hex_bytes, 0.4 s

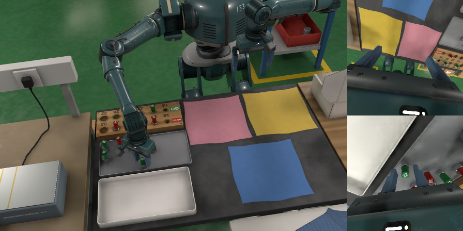R -192 1052 800, 0 100 1, -86 -1 51, 40. L 215 783 984, 0 100 0, -99 0 -15, 110. Base. Camera 1097, -5 72 70, 100 7 0

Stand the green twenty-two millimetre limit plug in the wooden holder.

7F77FB81E800800800A24800800800800800800000800800800
